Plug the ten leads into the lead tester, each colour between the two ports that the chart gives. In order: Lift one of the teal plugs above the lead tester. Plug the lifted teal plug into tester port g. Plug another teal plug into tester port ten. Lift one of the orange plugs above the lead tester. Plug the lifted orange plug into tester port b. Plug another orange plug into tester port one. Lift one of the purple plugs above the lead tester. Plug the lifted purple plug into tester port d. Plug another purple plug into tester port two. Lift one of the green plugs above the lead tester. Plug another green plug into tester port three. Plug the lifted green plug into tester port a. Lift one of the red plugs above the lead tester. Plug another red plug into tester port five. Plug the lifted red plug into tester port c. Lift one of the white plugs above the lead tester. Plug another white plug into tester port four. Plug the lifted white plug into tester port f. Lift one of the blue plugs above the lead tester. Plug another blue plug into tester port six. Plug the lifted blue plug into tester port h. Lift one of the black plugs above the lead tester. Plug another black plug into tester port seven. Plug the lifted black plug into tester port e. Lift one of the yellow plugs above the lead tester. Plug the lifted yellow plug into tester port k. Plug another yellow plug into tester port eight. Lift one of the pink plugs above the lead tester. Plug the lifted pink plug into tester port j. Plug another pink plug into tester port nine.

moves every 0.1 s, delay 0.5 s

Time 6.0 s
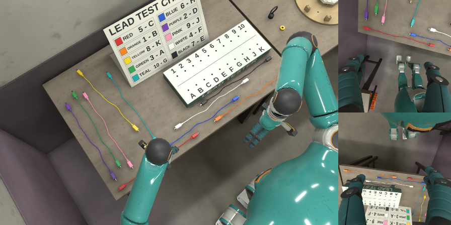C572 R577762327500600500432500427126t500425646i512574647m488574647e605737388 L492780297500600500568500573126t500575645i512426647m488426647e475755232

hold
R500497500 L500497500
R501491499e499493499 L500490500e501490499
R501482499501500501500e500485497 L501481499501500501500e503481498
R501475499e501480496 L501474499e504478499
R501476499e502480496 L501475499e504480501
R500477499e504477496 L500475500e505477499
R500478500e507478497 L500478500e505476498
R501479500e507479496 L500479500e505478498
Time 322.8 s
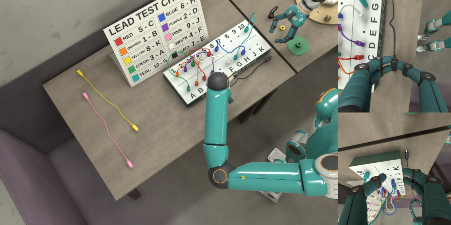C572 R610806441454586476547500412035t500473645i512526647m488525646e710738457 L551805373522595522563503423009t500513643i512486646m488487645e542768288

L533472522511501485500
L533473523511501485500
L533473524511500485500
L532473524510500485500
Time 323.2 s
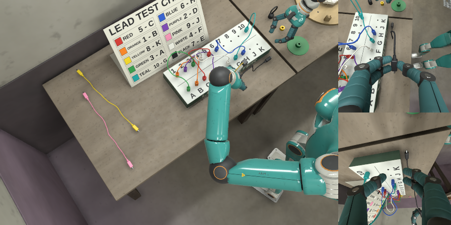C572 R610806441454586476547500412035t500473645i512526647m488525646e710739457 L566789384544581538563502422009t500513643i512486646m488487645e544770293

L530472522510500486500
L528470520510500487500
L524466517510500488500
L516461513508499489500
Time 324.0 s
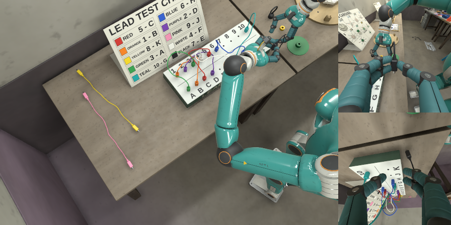C572 R610806441454586476547500412035t500473645i512526647m488525646e710739457 L592765403570544556562500422009t500513643i512486646m488487645e552780308

R500500491500502499500 L477493491503499496500
R500501484501503498500 L477498490502499497500t500488495m500509497
R500501477501503498500 L480499491502499498500
R501501473501504497500 L483500493502500498500
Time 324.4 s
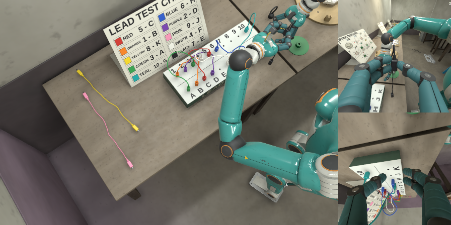C572 R610806441454586476547500412035t500473645i512526647m488525646e710739457 L598747408575525562564500423009t500513643i512486646m488487645e553780313

R501500472501505497500 L487501495501500498500
R501500472501505497500 L492501497
R501500474501504498500 L496500498
R500500478501503498500
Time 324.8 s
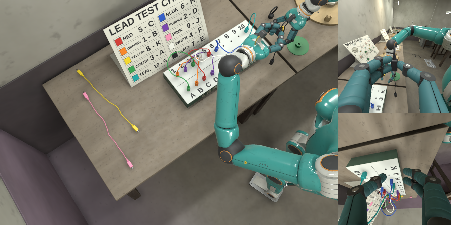C572 R610806437455586478544500410035t500473645i512526647m488525646e709738457 L588742404575517564565500424009t500513643i512486646m488487645e552781309

R500500484500502498500
R500500490500502499500
R500500495
hold
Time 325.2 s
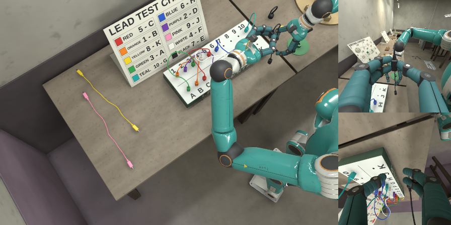C572 R611807425457589482538500408035t500473645i512526647m488525646e706739457 L583743401575514565566500425009t500512643i512486646m488487645e552782307

hold
R500500500
hold
hold
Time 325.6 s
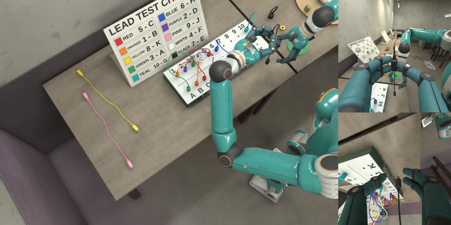C572 R611807418458590485534500406035t500473645i512526647m488525646e702741458 L582742401575514565566500425009t500512643i512486646m488487645e552782307

hold
hold
hold
hold
